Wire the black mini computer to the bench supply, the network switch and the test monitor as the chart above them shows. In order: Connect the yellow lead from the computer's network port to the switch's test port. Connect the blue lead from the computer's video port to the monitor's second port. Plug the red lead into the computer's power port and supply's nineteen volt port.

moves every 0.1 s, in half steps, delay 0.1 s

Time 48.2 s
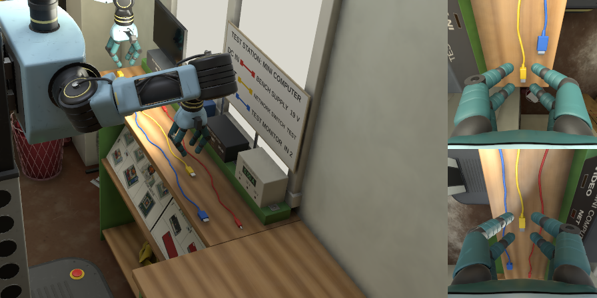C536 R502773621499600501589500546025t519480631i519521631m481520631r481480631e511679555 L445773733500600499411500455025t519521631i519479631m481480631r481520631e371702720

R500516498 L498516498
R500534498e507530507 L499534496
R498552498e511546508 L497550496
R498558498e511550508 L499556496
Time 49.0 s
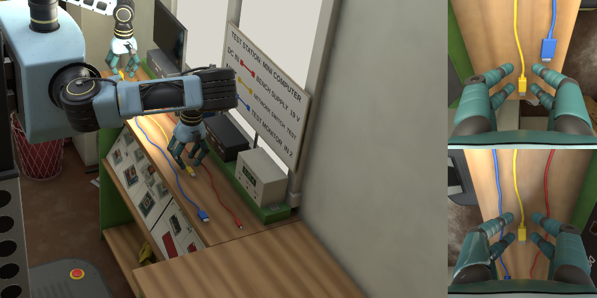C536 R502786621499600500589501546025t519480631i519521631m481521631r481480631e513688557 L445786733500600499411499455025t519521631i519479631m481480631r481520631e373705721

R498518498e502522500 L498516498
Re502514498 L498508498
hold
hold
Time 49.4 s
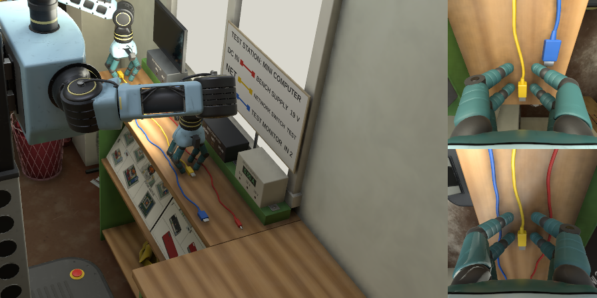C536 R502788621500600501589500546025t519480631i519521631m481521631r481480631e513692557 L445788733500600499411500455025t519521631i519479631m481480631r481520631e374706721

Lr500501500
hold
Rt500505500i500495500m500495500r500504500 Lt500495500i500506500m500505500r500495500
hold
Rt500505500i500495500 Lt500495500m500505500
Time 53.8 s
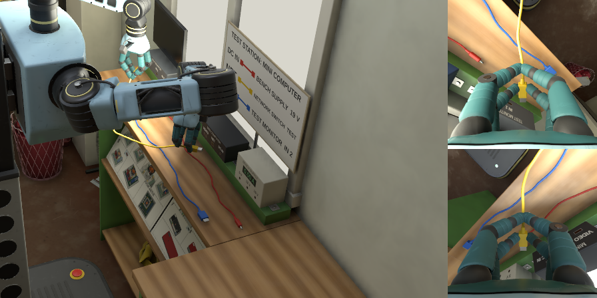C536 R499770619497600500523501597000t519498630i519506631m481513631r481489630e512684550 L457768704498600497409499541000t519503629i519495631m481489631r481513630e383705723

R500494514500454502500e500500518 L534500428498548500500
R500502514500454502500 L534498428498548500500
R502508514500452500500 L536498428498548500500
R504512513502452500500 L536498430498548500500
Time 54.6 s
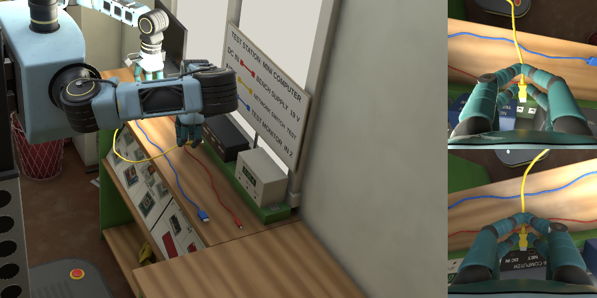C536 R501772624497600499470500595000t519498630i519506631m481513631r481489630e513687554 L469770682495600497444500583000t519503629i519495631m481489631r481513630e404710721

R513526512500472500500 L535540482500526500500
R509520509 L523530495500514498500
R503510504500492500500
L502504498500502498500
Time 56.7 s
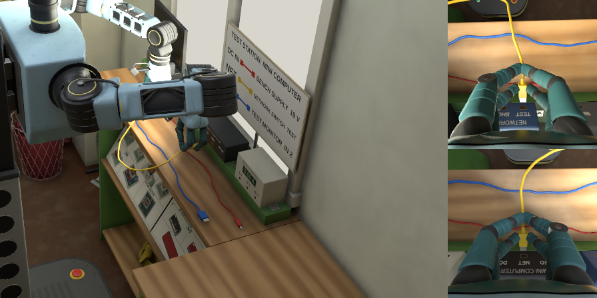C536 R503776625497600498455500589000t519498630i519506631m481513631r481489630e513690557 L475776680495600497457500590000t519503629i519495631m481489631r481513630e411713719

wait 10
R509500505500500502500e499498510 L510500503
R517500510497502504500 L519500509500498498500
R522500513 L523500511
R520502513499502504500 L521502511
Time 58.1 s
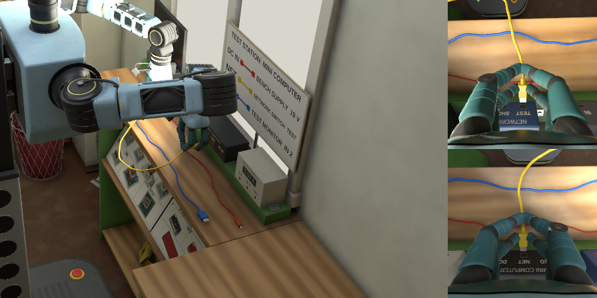C536 R504776626496600497455500589000t519498630i519506631m481513631r481489630e513690558 L476776680495600497457500590000t519503629i519495631m481489631r481513630e412713718

R515502508 L515502506
R511504506 L512502504
R508504503 L508504501
R508504503 L508504503
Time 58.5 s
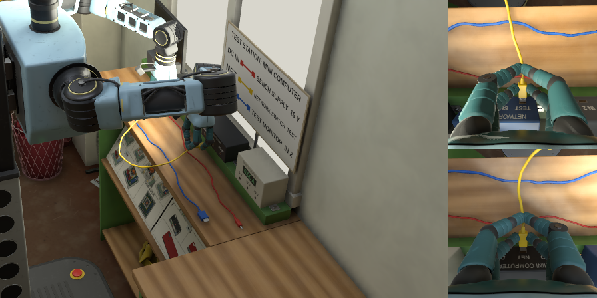C536 R507777628494600497456500590000t519498630i519506631m481513631r481489630e513691559 L480777682496600497457501590000t519503629i519495631m481489631r481513630e414713718

R510502503 L510502503
R510500503 L511500506
R508500503
hold
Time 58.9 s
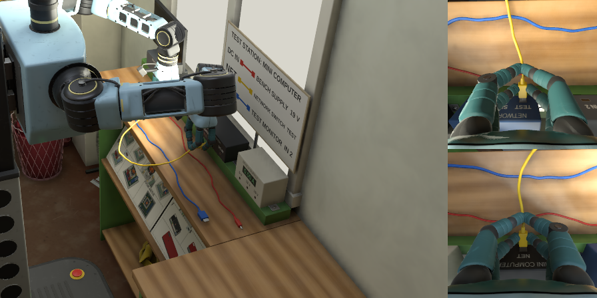C536 R509777629494600497456500590000t519498630i519506631m481513631r481489630e513692560 L481777683496600497457501590000t519503629i519495631m481489631r481513630e415714717

hold
hold
hold
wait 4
R510498503 L510498503
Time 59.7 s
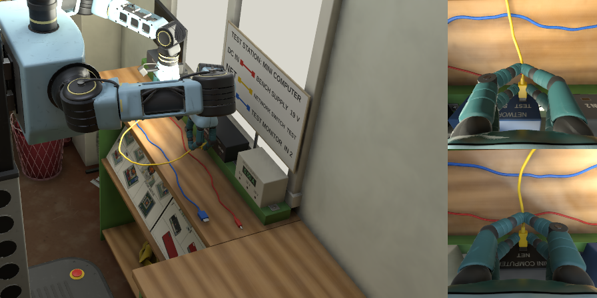C536 R509777629494600497456500590000t519498630i519506631m481513631r481489630e513692560 L481777683496600497457501590000t519503629i519495631m481489631r481513630e415714717

R515500506 L515500506
R521500509 L521500509
R523502511500500498500 L521500511
L521502511
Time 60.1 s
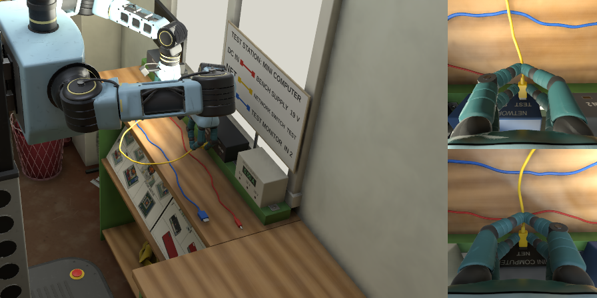C536 R510777629493600497456500590000t519498630i519506631m481513631r481489630e513693561 L482777683496600497457501590000t519503629i519495631m481489631r481513630e416714717

hold
hold
hold
R504500501 L502500500e500492502
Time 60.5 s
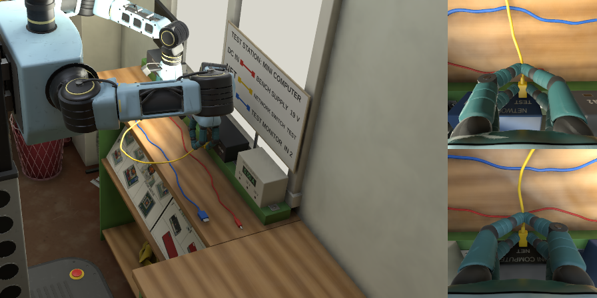C536 R511777630494600497455500590000t519498630i519506631m481513631r481489630e513693562 L484777684496600497457501590000t519503629i519495631m481489631r481513630e417714716

R495498495 L494498497
L492498497
R495498495
hold
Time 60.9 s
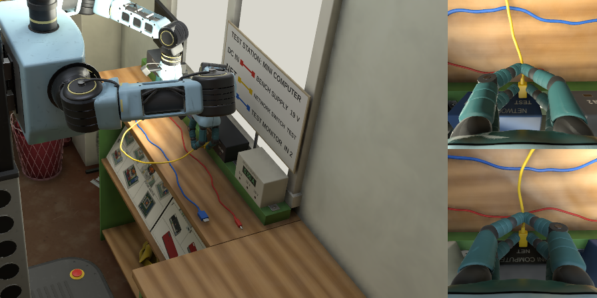C536 R511777630494600497456500590000t519498630i519506631m481513631r481489630e513693561 L483777684496600497457501590000t519503629i519495631m481489631r481513630e416713717

hold
hold
L496498497
Ri500453449m500452454r500548453 Lt500467472i500547447m500548452r500452454
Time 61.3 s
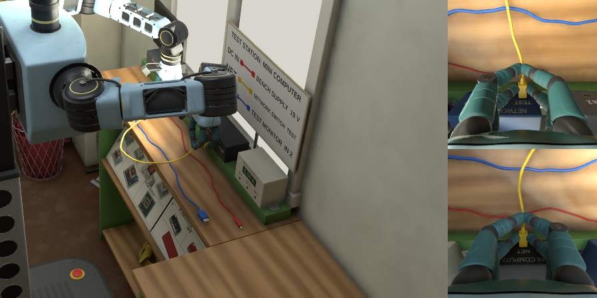C536 R511777630494600497455500590000t519498630i519506631m481513631r481489630e513692561 L483777684496600497457501590000t519503629i519495631m481489631r481513630e416713717

R498498498t500524482i500461466m500459469r500540469 L498498498t500476483i500539465m500540468r500460469
R500500500t500502496i500487490m500483491r500515491 L500498500t500498496i500512490m500516491r500484491
Rt500484501i500511500m500505500r500493500 Lt500515501i500488499m500494500r500505500
Rt500483502i500516501m500508501r500490501 Lt500518502i500485500m500490500r500508501
Ri500519502m500509501r500489501 Lm500490501r500509501
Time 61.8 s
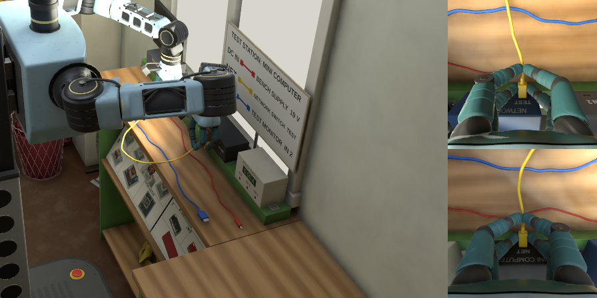C536 R511777630494600497456500590002t519490629i519508629m481515631r481486630e513692561 L483777684496600497457501590002t519510629i519492629m481486631r481515630e416713717

R500498498i500510501r500492501 L500500498t500507502
Rm500502500r500497500 Lt500501500m500498500r500503500
R500498498i500499500r500501500 Lr500499500
R493486495t500497500i500502500m500501500r500499500 L493486495t500502500i500497500m500499500r500501500
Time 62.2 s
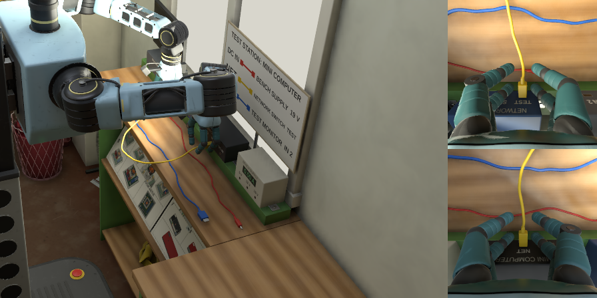C536 R511777630494600497456500590026t519480631i519522631m481522631r481478631e513692561 L483777684496600497457501590025t519521631i519480631m481478631r481522631e416713717

R483466490 L481464491i500497500m500498500
R475452478500506500500i500502500e499468476 L469452492500494500500r500502500
R472452466500520500500e499464464 L458452496502480500500
R474464454500532500500 L453464504502468500500
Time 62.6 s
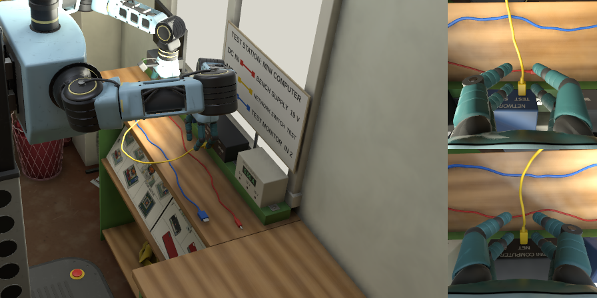C536 R509772628495600497457500590030t519477631i519523631m481523631r481477631e513690559 L480772683496600497455501589029t519523631i519478631m481477631r481523631e414712718

R481480449500542500500 L452478512500460500500
R485490446500546500500 L453490516500456500500
R489496444500546500500 L453496520500454500500
R492498442500546500500 L455498522500452500500
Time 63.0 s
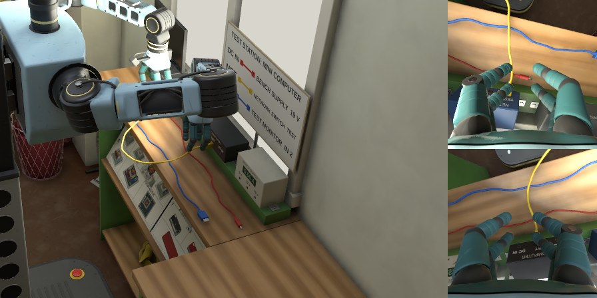C536 R506769620495600499479500598031t519477631i519523631m481523631r481477631e513686550 L473769685498600497436501577030t519523631i519477631m481477631r481523631e407710721

R494500443500546498500 L454500524500452500500
R495500445498548500500e493490447 L456500526500452500500
R497500445498548500500 L458500527502454500500
R499500445498548500500 L460498529502454500500
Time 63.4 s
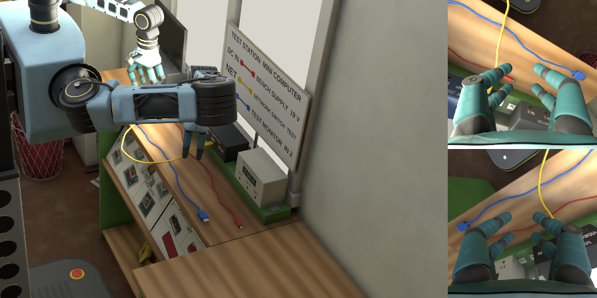C536 R505769611495600501506499600031t519477631i519523631m481523631r481477631e512685541 L466769690499600497418501557030t519523631i519477631m481477631r481523631e398709722

R502500444498546498500 L460498529502454500500
R504500444498546498500 L460500531500454500500
R504500444500546498500 L460500531500454500500
R504500444500546500500e484520441 L461500533502452502500
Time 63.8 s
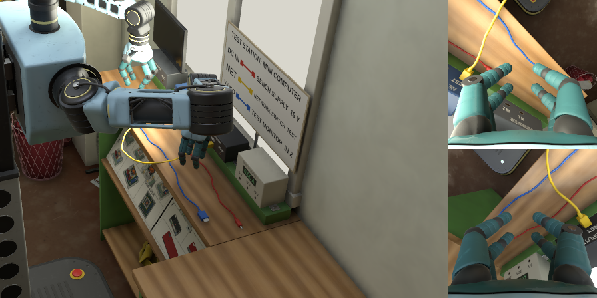C536 R505769602497600501532500595031t519477631i519523631m481523631r481477631e510684532 L459769695500600497406501533030t519523631i519477631m481477631r481523631e389707723

R504500442498548500500e481522435 L461498533502452502500
R504500442498548500500 L463500533502452500500
R506500442498548498500 L461500535502454500500
R506502444498546498500e473526444 L461502535502454500500
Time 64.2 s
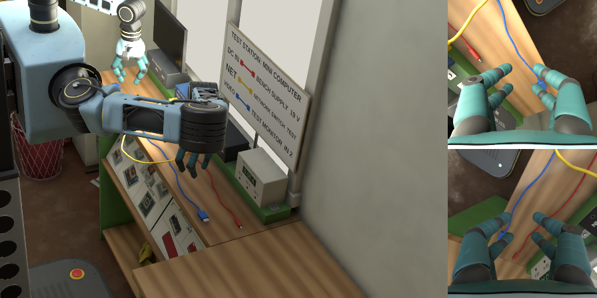C536 R506769593497600502557500582031t519477631i519523631m481523631r481477631e506687521 L453769700500600498400500506030t519523631i519477631m481477631r481523631e381705722

R508504445498546498500e471530446 L463504537502454500500
R512508443498546500500 L467508538500454500500
R516512444498546500500 L470512540500454500500
R519518448498546500500 L474516543502454500500
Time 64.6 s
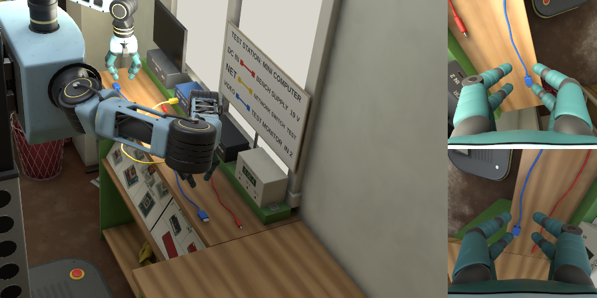C536 R508770583499600502577500564031t519477631i519523631m481523631r481477631e501692511 L447770707501600498402500480030t519523631i519477631m481477631r481523631e373703721

R522524455498544498500 L478522541502456500500
R519522466498536498500e483522476 L483520534502464502500
R513514480 L491512521
R506506489498510500500 L495506509500490500500
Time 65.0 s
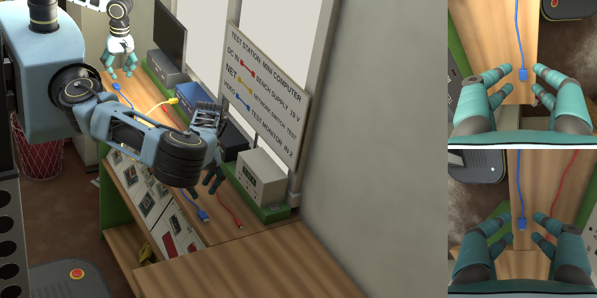C536 R511773577500600502589500545031t519477631i519523631m481523631r481477631e497695504 L444773713500600499410500457030t519523631i519477631m481477631r481523631e369702720

hold
hold
hold
hold
hold
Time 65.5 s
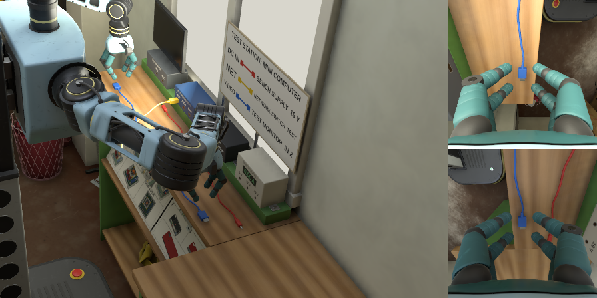C536 R512774576500600501591500542031t519477631i519523631m481523631r481477631e496696504 L444774714501600499411500455030t519523631i519477631m481477631r481523631e369702720

R498498502
hold
hold
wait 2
R498518500 L498516498
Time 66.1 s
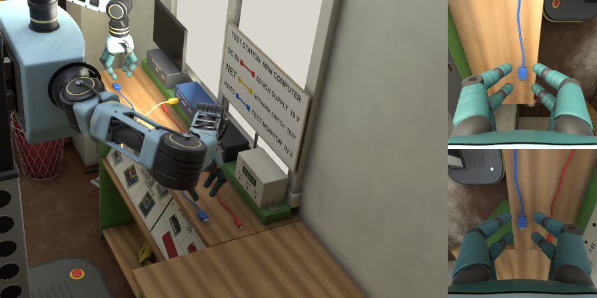C536 R512773576500600501591500543031t519477631i519523631m481523631r481477631e497696504 L444774714501600499411500455030t519523631i519477631m481477631r481523631e369702720

R498534500500498500500 L498532498
R496550499 L499548496500502500500
R498556500500496500500 L498554498
R498554498 L498554498
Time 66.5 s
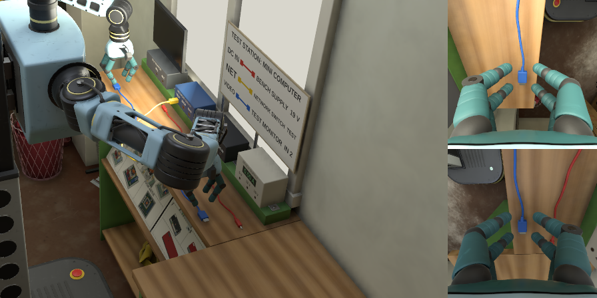C536 R512779576499600500590500543031t519477631i519523631m481523631r481477631e498697505 L444779714500600499411500455030t519523631i519477631m481477631r481523631e370703720

R498548498 L498548498
R498540498 L498538498
R498530498e503514504 L498530498
R498518500e502512502 L498518498
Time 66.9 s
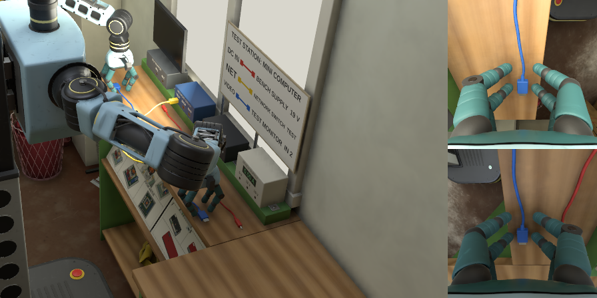C536 R512787576499600500590501544031t519477631i519523631m481523631r481477631e500699508 L444787714500600499410500456030t519523631i519477631m481477631r481523631e372705720

hold
Rm500501500
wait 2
Rt500505500i500495500m500495500r500505500 Lt500495500i500504500m500505500r500495500
hold
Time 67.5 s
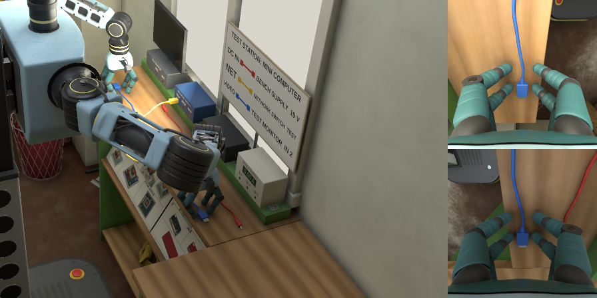C536 R512788576500600501590500544030t519477631i519523631m481523631r481477631e500701508 L444788714500600499410500456030t519523631i519477631m481477631r481523631e372706720

Rt500505500i500495500 Lt500494500i500504500
Rt500506500i500495500m500495500r500505500 Lt500494500i500504500m500505500r500495500
Rt500505500i500495500m500495500r500505500 Lt500494500i500504500m500505500r500495500
Rt500506500i500495500m500495500r500505500 Lt500494500i500504500m500505500r500495500
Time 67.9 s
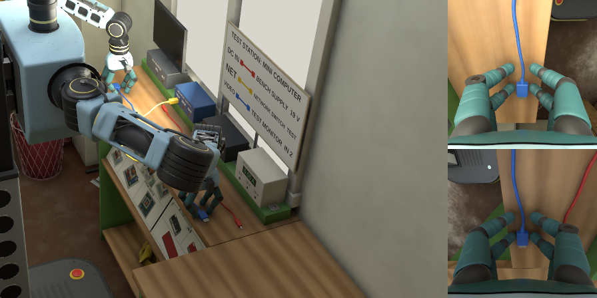C536 R512788576500600501590500544020t519482631i519518631m481519631r481481631e500701508 L444788713500600499410500456019t519517631i519481631m481481631r481519631e372706720

Rt500506500i500495500m500495500r500505500 Lt500494500i500504500m500505500r500495500
Rt500506500i500495500m500499500r500501500 Lt500494500i500504500m500501500r500500499
Rt500506500i500495500 Lt500494500i500504501r500500499
Rt500506500i500495500 Lt500495500i500504501
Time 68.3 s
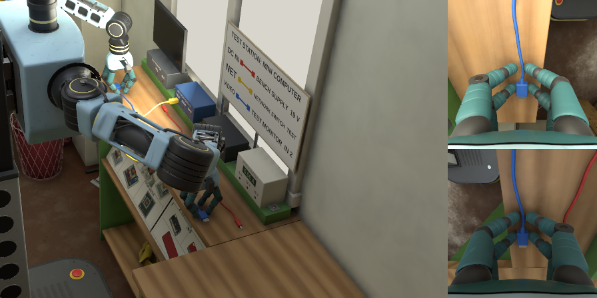C536 R512788576500600500590500544007t519489631i519512631m481517632r481483632e500701508 L444788713500600499410500456008t519509631i519486631m481483632r481516631e372706720

Rt500505500i500495500 Lt500494500i500505500
Rt500506500i500495500 Lt500494500i500506500r500500501
Rt500506500i500494500 Li500507499r500501500
Rt500506499i500493499
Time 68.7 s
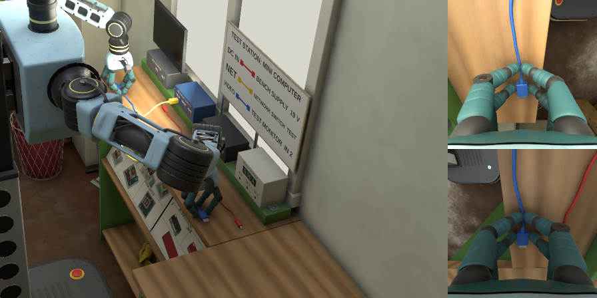C536 R511788576500600501590500544000t519494632i519510632m481518632r481483631e500701508 L444788713501600499410500456000t518505632i519489632m481482631r481517631e372706720

Ri500491499 Li500509499
Rt500511495i500485493m500488496r500512496 Lt500489495i500515494m500512496r500489497
Rt500526483i500464475m500466481r500534481 Lt500475484i500535476m500534481r500466482
Rt500538470i500452452m500452461r500548461 Lt500463469i500548453m500548461r500452462
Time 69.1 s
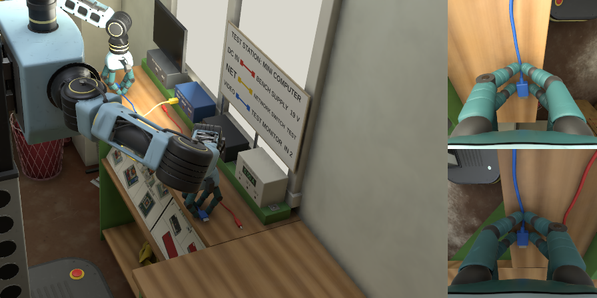C536 R512788576500600501590500544000t519494633i519509633m481517631r481484631e500701508 L444788713501600499410500456000t518505633i519490633m481484631r481517631e372706720

Rt500540464i500450443m500450452r500550452 Lt500460464i500550444m500549453r500451454
Rt499538466i500451445m500450453r500549453 Lt500462466i500549446
Ri500452446 Li500548447r500452455
hold
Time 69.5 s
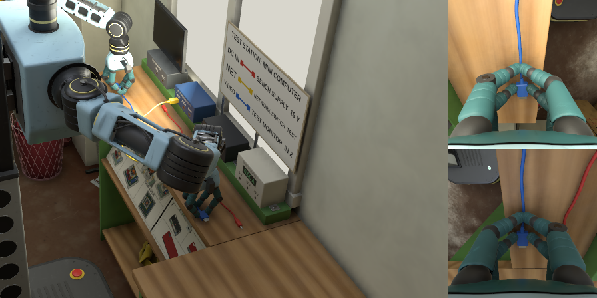C536 R512788576499600501590500544000t519497631i519506632m481515631r481486631e500701508 L444788713501600499410500456000t518502631i519493631m481485631r481514630e372706720

Lt500463467
R498504498500500500500
hold
R498500498 L498498500
R498478498500498500500 L498480500502504500500
R498452498500492500500 L498458500502510500500
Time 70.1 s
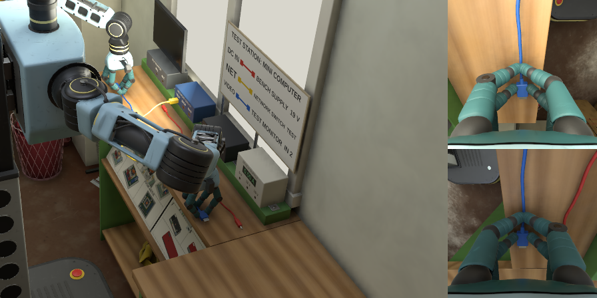C536 R512788576500600501590500544000t519497631i519506632m481514631r481486631e499701507 L444788713501600499410500456000t518502631i519493631m481485631r481514630e372706720

R494426499500480500500 L496446497500522500500
R488416500500466500500 L492450497500534500500
R478416511500458502500 L490456497500544500500
R468426526500452502500t500537467 L490458497500548502500
